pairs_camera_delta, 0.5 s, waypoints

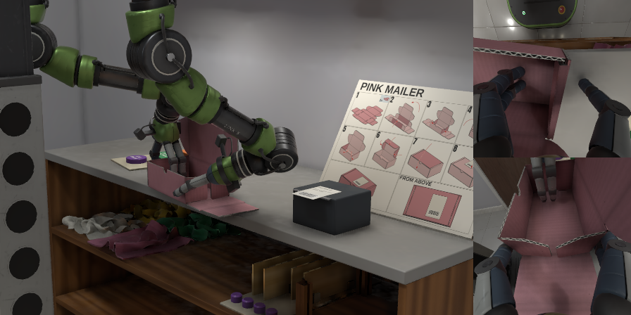R -74 70 1768, -48 35 81, 83 -12 54, 120, tips 0 -68 146, 12 71 147, -12 68 147. L -174 45 1909, 2 98 19, -55 -14 82, 84, tips 0 51 145, 12 -49 146, -12 -50 147. Base. Camera 476, 0 -98 -21

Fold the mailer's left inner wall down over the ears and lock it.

R: position x=+0 y=+0 z=+0 grip=-14 thumb thumb_x=+0 thumb_y=+3 thumb_z=+1 index index_x=+0 index_y=-3 index_z=+2 middle middle_x=+0 middle_y=-2 middle_z=+0 | L: position x=-1 y=-57 z=-4 rotation rx=-7.4 ry=+1.0 rz=-4.7 grip=+1 thumb thumb_x=+0 thumb_y=+0 thumb_z=+0 index index_x=+0 index_y=+0 index_z=+0 middle middle_x=+0 middle_y=+0 middle_z=-1 | base forward=+0 left=+0 turn_left=+0.0
